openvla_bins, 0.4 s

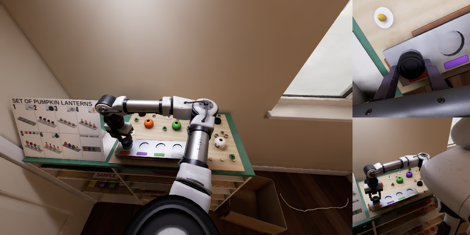R -258 117 605, 1 73 69, 97 16 -19, 47. Base. Camera 1448, 0 -73 -68

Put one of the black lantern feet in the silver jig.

127 129 129 128 128 128 87 128 128 128
